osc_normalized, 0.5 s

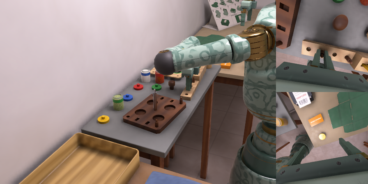R 382 -400 224, 0 -1 -100, 14 -99 1, 110. L 374 181 36, 0 0 -100, 34 -94 0, 13. Base. Camera -338 1256 705, 62 -63 -47, -73 -68 -5

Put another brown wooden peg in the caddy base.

[0.000, 0.000, 0.000, 0.000, 0.000, 0.000, -1.00, 0.018, 0.033, 0.214, 0.000, 0.000, 0.000, 0.86, 0.000, 0.000, 0.000]
